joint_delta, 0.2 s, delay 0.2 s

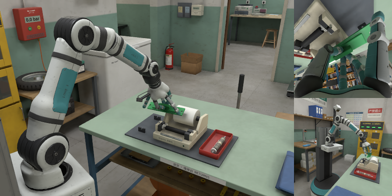R joints -14 22 102 -1 27 -5, 688 152 162, 47 11 -87, 82 31 48, 9, tips 0 -12 145, 99 -32 140, 6 11 146, -6 11 145, -89 -29 145. Torso joints 596. Camera -114 -732 711, 57 72 -39, 78 -62 -2

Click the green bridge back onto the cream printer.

R576616299510841433521t500538465i501500499m484469471r515469473l500500500
